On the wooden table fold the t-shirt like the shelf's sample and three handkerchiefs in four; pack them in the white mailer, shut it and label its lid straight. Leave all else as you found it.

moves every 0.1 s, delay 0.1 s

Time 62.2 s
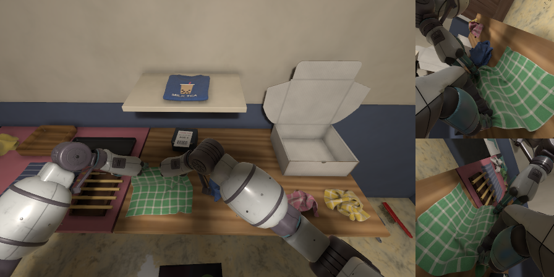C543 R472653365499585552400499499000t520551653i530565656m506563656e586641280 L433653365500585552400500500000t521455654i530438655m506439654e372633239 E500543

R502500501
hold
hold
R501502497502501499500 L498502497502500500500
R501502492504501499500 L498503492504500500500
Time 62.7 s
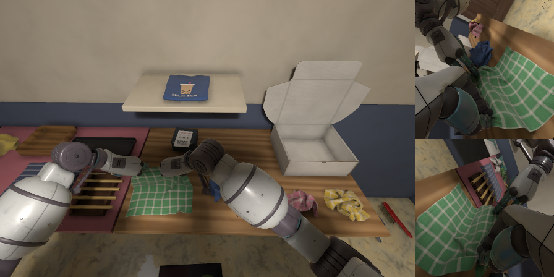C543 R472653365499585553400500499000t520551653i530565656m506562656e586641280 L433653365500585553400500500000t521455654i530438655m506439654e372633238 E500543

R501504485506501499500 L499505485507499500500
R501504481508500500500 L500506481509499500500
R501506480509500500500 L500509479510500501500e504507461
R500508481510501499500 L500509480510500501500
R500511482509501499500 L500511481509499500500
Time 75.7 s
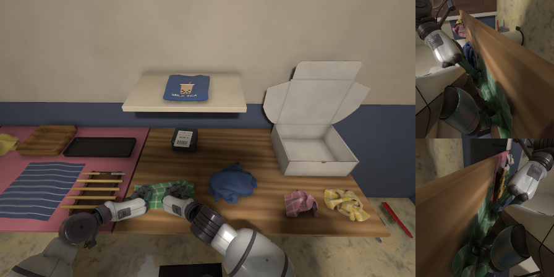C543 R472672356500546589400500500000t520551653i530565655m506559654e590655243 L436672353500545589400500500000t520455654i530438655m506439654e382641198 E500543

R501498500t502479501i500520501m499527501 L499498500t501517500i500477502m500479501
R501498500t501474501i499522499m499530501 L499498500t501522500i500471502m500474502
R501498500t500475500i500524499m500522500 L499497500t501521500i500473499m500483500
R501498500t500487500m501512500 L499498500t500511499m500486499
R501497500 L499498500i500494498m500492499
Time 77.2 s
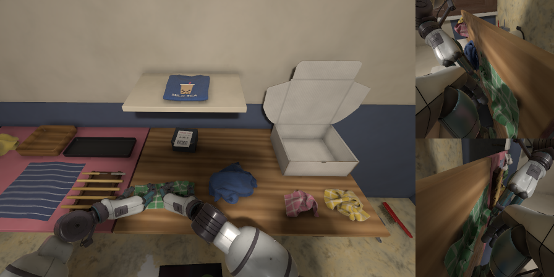C543 R474668356500546589400500500050t522523654i530593655m506593655e591654244 L435669353500545589400500500050t521478653i530407654m506407654e381640198 E500543

hold
hold
hold
R501497500497501501500t500499500i500501500m500501500 L499497500497499498500t500502500i500498500m500498500
R503494500494503503500t500496500i500504500m500504500 L498494500494497496500t500505500i500495500m500495500
R505490501491505505500t500495500i500505500m500505500 L496490501491495495500
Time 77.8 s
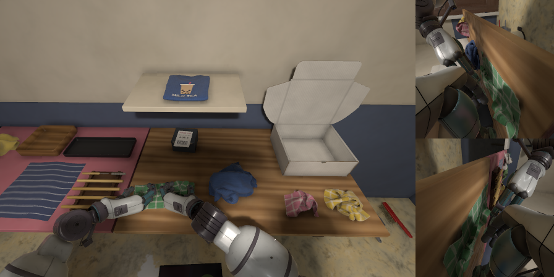C543 R474667356501549587400498502052t522522654i530594655m506595655e591654245 L434668353499549587400503498054t521479653i530405654m506405654e381640198 E500543

R506489501488506507500 L495488501488494493500
R506486502487506508500 L494485502487494492500
R506488502486507508500 L494487501486493492500e501503512
R507489502486507507500 L494488501486493493500e502504513
R507488501487507507500 L494487502487493493500
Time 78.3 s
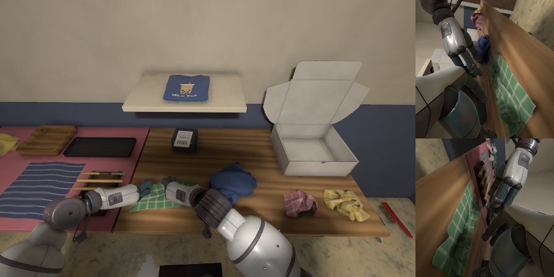C543 R478662356502568573402487515060t521518654i530598655m506598655e589655247 L431662353498568573402514484060t521482653i530402654m506402654e381641204 E500543

R507487502487507507500 L494488502487493492500
R507489503487507507500 L494489502486493492500
R506490503487508507500 L495490503487492493500
R506492503488510507500 L495491503489490493500
R505493503490512506500 L496494502490488494500
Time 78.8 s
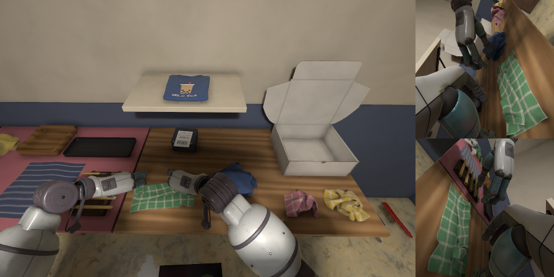C543 R481657356501583555408479533060t521518654i530598655m506599655e583656249 L428657353499583556408521467060t521482653i530402654m506402654e381642211 E500543

R505494503492513504500 L497494502491487495500
R504495502492514503500 L497494503492486496500
R505496503491515504500e481504500 L497495503492486496500e516510508
R505496504492515504500e491500508 L497496504492486496500
R505496505492514504500e498497514 L497496504492486496500
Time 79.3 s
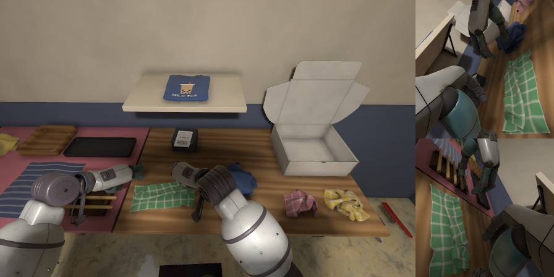C543 R484654357506591541421479558060t521518654i530598655m506599655e574658249 L427654354494591541421521442060t521482653i530402654m506402654e388646216 E500543

R505497504492514504500e500496515 L497497504491486496500
R505496504492514504500e501495516 L497497504491486496500
R505497503492514504500e502494517 L497497503492486496500
R506497504491514504500e502494518 L497497503492486496500
R506496504491514504500e502493518 L497496503492485496500
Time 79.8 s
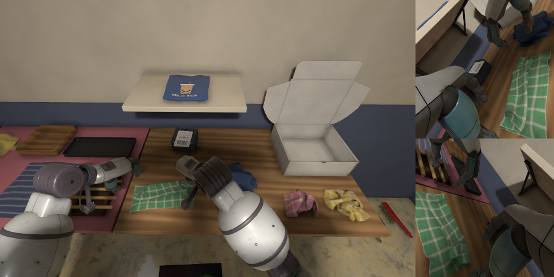C543 R486653358507596526438484577060t522518654i530598655m506599655e574656255 L425653355493596526438517423060t521482653i530402654m506402654e393650221 E500543

R505496504492514504500e503492518 L496497504492485496500
R505497504492514504500e502493517 L496497504492486496500
R505497503491514504500e496496513 L496498503491486496500
R505497504491514504500e496496513 L496497504491486496500
R505497504492513504500e500494515 L496497504492487496500
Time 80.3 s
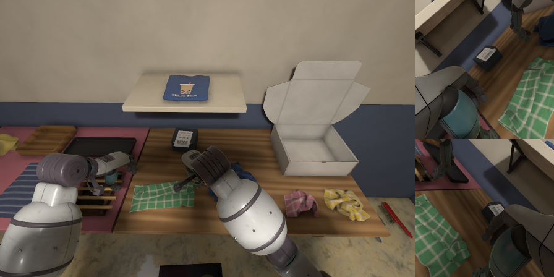C543 R489652359503600508463494593060t522518654i530598655m506599655e574652265 L423652357497600508463506407060t521482653i530402654m506402654e401653231 E500543

R505498503493511503500e504494514 L497498503493489497500
R504498502495508502500e503495510 L498498502495492498500
R502498501498504501500e502497506 L499498501498496499500
hold
hold
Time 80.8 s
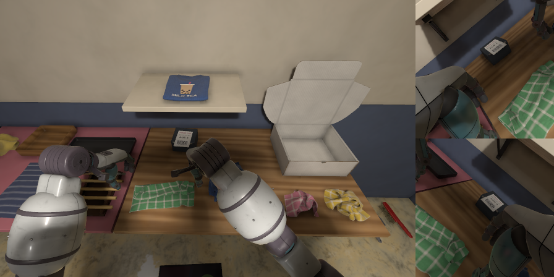C543 R491651360500600500475500597060t521518654i530598655m506599655e575650269 L422651357500600500475500403060t521482653i530402654m506402654e404653235 E500543

R500499500500500500500
Rt500501500i500499500m500499500 Lt500499500i500501500m500501500
R499502499500497500500 L501502499500503500500
R497502498500492500500 L503503497500506500500
R496504496500487500500 L504504496500510500500
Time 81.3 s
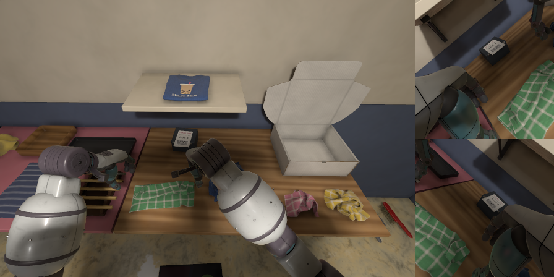C543 R490651359500600500470500595059t522519654i530598655m506598655e576650269 L423651357500600500471500404059t521482653i530403654m506402654e403653235 E500543

R495505495500484500500 L506505495500513500500
R495506494500483500500 L506506494499515500500
R494506494500483501500 L506506494499515500500
R494506494499482501500 L506506494500515500500
R494506494499482501500 L506506494500515499500
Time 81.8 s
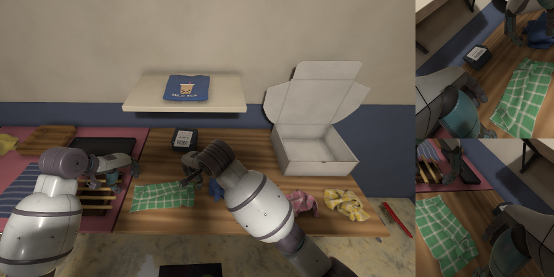C543 R487654356500600500443500582059t522519654i530598655m506598655e583648270 L426654354499600500448500415058t521482653i530403654m506402654e396650233 E500543

R494505494500482501500 L506506494500515499500
R494506494500483501500 L506506495500515500500e493496502
R494506494500483500500 L506506495499515500500e494496503
R495506494499482500500 L506506494499515499500
R495506494499482500500 L506506494500515499500
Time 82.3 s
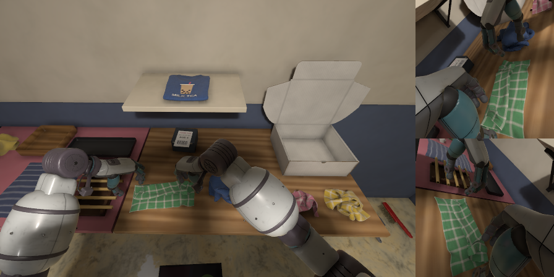C543 R484657354501600501422500562059t522519654i530598655m506598655e588645273 L429657351500600500428500430058t521482653i530403654m506402654e393648234 E500543

R494507494499483501500 L506507494500515500500
R494506494500483501500 L506506494500515500500
R494505494500482501500 L506506494499515500500
R494506494499482500500 L506506494499515500500
R494506495499483500500 L506506495499515500500
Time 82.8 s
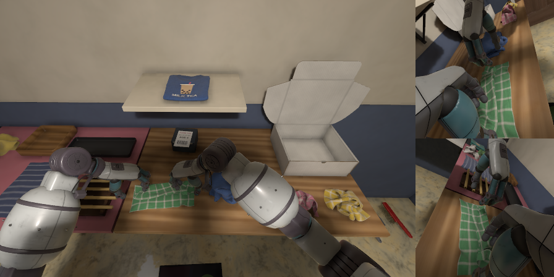C543 R481660350500600501405500531059t522519654i530598655m506598655e591640279 L432661347499600500411499455058t521482653i530403654m506402654e387645236 E500543

R494507495499483500500 L507507495500515499500e498498507
R494507494499482501500 L506507494500515499500e499499506
R494509494500482501500 L507510493499515500500
R495513494500484500500 L506513494499513500500
R495520494499489500500 L506520494500509500500
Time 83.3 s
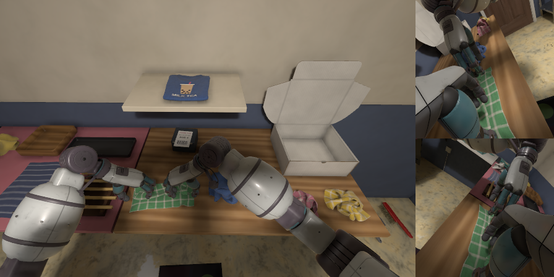C543 R478665347500600501400500500059t522519654i530598655m506598655e590637284 L436666344500600500402500480058t521482653i530403654m506402654e386643239 E500543

R495524495499495500500 L505524494500505500500
R496524495500498500500 L505524495
R498519497 L504519497
R499510499 L502511498
R500504500
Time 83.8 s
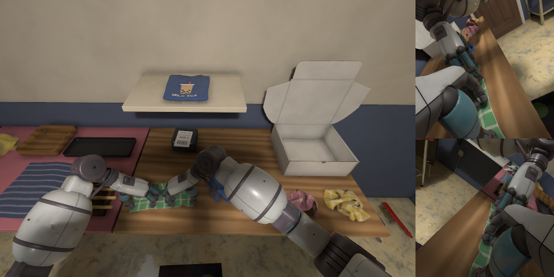C543 R476675345500600500400500494059t522519654i530598655m506598655e588639282 L438676342500600500401500485058t521482653i530403654m506402654e387645236 E500543

hold
hold
hold
R500502500 L500501500
R500503500 L500503500
R500504499 L500504500
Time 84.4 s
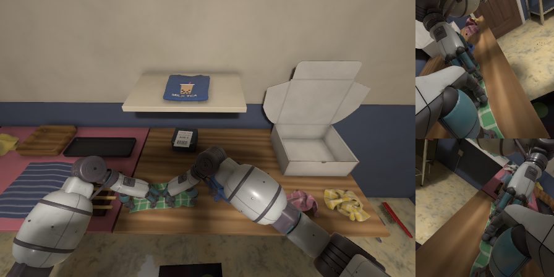C543 R476676345500600500400500495059t522519654i530598655m506598655e588640282 L438677342500600500401500485058t521482653i530403654m506402654e387645236 E500543

R500504500 L500503501
R500505500 L500504500
Li500499500
R500504500
Rm501500500 Li500499501
